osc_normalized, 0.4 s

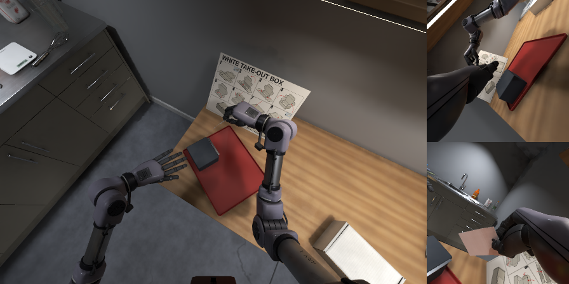R 544 -58 223, 29 48 -82, 52 64 56, 0, tips 16 43 123, 21 55 125, 5 51 124, -12 43 56, -28 40 51. L 355 198 144, 43 -14 -89, -30 91 -29, 29, tips 56 -104 74, 30 -143 97, 5 -153 102, -20 -144 97, -44 -122 85. Base. Head 0 69. Camera 216 0 808, 36 0 -93, 0 -100 0

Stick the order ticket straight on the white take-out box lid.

[-0.006, -0.307, -0.088, -0.035, 0.159, -0.418, 1.00, 0.006, 0.007, 0.000, 0.000, -0.007, 0.000, 0.000, 0.000, 0.000, 0.000, 0.000, 0.000, 0.000, 0.000, 0.000, 0.000, 0.000, 0.000, 0.000, 0.000, 0.000, 0.39, 0.000, 0.000, 0.000, 0.000, 0.000, 0.000, 0.000, 0.000, 0.000, 0.000, 0.000, 0.000, 0.000, 0.000, 0.000, 0.000, 0.000, 0.000, 0.000, 0.000]
